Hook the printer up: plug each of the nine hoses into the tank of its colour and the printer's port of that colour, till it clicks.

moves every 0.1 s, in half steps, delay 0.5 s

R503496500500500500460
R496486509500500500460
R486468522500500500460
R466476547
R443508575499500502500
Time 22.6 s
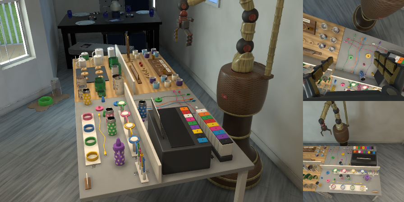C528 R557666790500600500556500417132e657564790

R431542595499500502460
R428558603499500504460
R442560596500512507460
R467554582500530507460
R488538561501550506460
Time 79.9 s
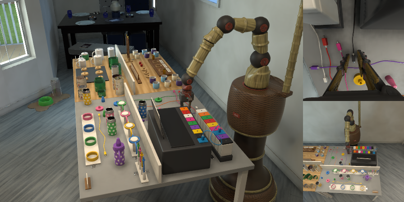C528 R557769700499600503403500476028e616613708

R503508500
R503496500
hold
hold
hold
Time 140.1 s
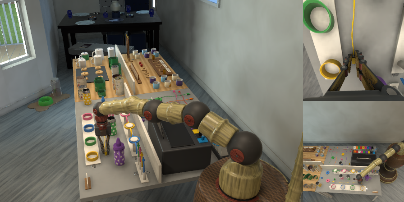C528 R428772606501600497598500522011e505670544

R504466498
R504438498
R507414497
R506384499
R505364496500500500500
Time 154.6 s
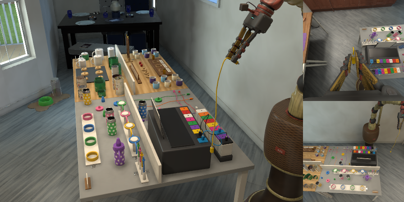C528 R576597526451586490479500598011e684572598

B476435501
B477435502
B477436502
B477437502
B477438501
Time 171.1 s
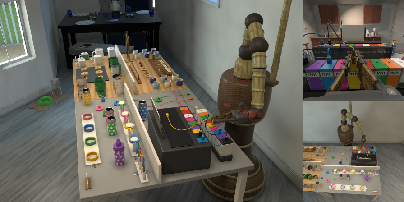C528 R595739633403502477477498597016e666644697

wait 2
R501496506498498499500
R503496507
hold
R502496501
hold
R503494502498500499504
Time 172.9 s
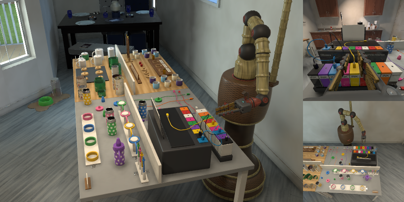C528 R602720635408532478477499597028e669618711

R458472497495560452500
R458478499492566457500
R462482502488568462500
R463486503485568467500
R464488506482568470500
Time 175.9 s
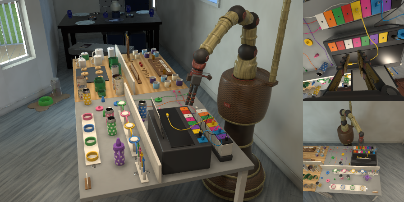C528 R552706636481598503483500401028e630599710

R466502505500578500500
R463504503499576502500
R458506504500576503500
R449512505500576500500
R433530508500562500500
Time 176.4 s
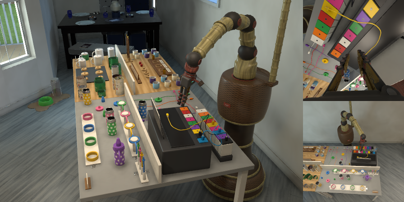C528 R544707636486598514429500429028e620607702

R421548510500542500500
R440564508500522500500
R469566505
R495544504
hold
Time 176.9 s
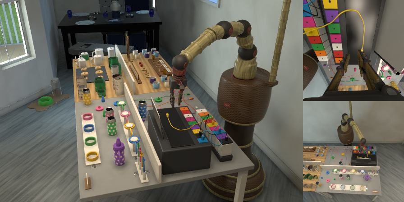C528 R531711636498598520401501487028e606621695

Re491490491
Re490494490
hold
hold
hold
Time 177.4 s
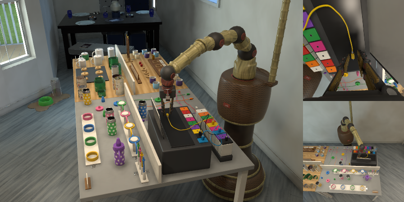C528 R523723636500598520400501497028e599632693

hold
hold
R504496505
hold
R502496504
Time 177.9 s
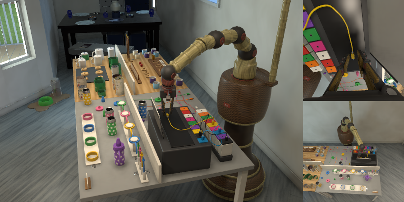C528 R523724636500598520400501496028e598630692

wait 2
R503498502499498502500
R504500501500492503500
R506504499500490503500
R506506499502492501500
R503508502
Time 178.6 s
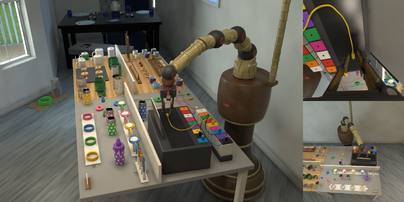C528 R523724637500598520400501496028e599630692

R499508504
R499506504
R499506504
R502506504
R502508504
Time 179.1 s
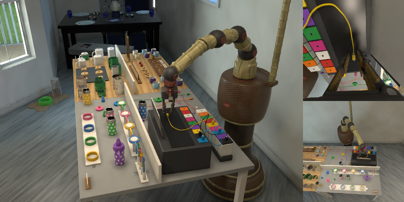C528 R524726636498598521400500491028e600630692

R500508503
R500508503
R500506503
R502504504498500499472
R502496504500500500500
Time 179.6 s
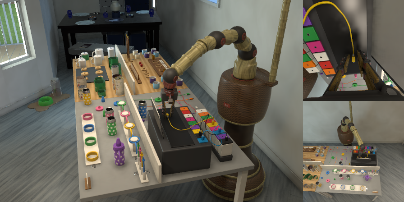C528 R524728636498598521400500491028e599631691

hold
hold
hold
hold
hold
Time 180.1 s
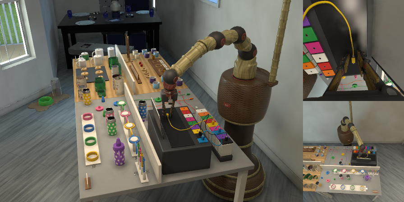C528 R523729636497598521400499491028e599631691

R502496504
R502498504
hold
hold
hold
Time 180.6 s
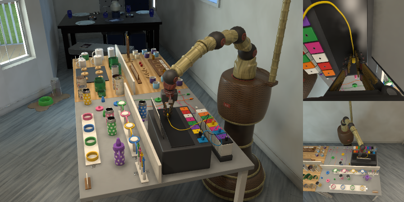C528 R524729636497598521400499491012e599631691

hold
hold
R499498504
hold
hold
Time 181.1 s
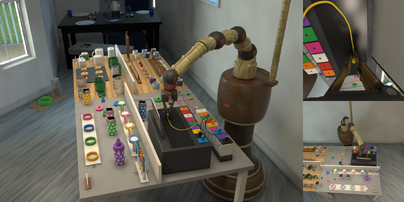C528 R524729636497598521400499491012e599631691

R510466497
R521434488498500499500
R548408468497498500500
R573408454493496500500
R586402444478490496500
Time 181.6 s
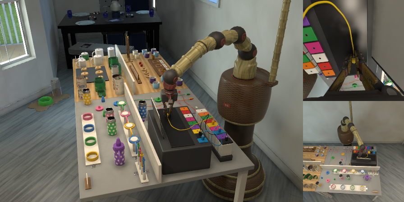C528 R523729636497598521400499491011e599631691

R584396450460484493500
R574394460444478489500
R566398467435476485500
R561402467431476479500
R559406464430476477500
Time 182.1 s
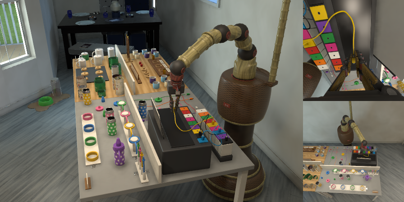C528 R539707625497599511401499486011e609617693

R558406461432476475500
R559410459433476473500
R563424454434476469500
R561448450435474467500
R536504464441478469500
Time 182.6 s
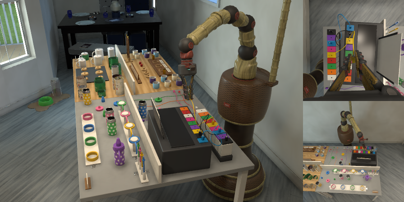C528 R555685616512592462405499468011e621595712

R507560480450480471500
R489600495457484471500
R483610500460486473500
R482622501470490480500
R482630501479494488500e424628462
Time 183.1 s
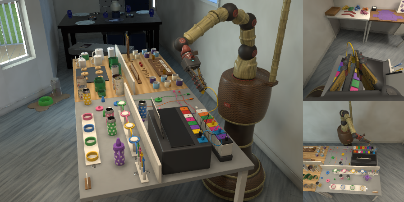C528 R569673604545550426415499448011e618598717

R482626501489498495500
R480610500
R482590501
R483566500
R489534502
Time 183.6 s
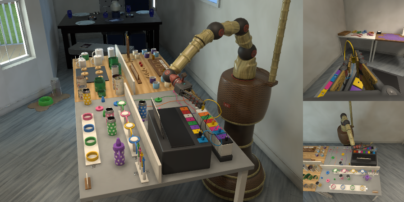C528 R565703603560521423421499439011e598627708

R496510502500500500500
hold
hold
hold
hold
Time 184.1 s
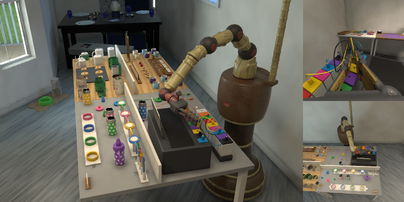C528 R560721602559520422421499439011e590644705

hold
R500496500
hold
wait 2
R502496504
R502498504
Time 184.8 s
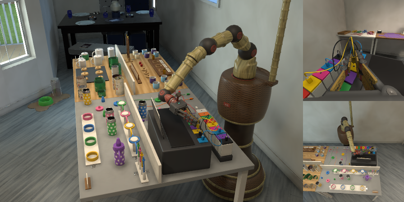C528 R560721602559520422421499439011e590645704

R502502504
R502504504
R502506504
R503506502
R502508501
R500506503
R500506503
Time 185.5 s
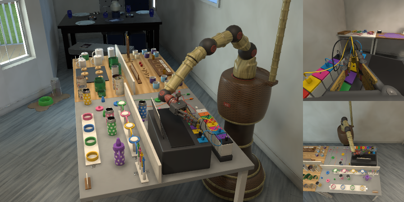C528 R560722602559520422421499439011e590646704

R502506504
R503510502503500502500
R503512502
R504514501
R503518502
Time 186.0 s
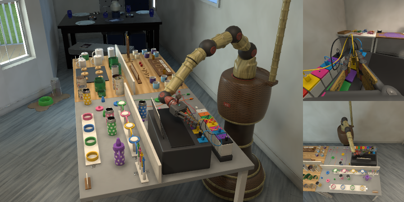C528 R560725602559520422421499439012e590647704

R503522502
R503526502
R504528501
R504526501
R504528501
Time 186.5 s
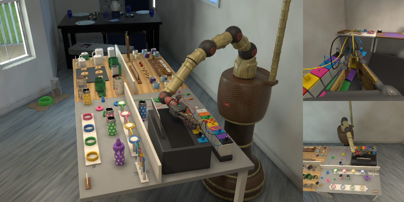C528 R561725602559520422421498439011e589649703

R504534501508502503500
R504538501
R506542499
R500500497500500500500
hold
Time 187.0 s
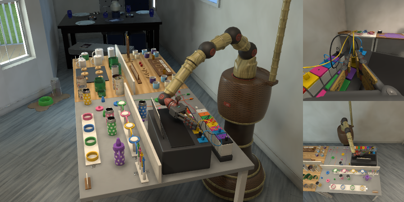C528 R560727602560519422421498439011e588651703

hold
hold
hold
R501500498
R503496502500500500500
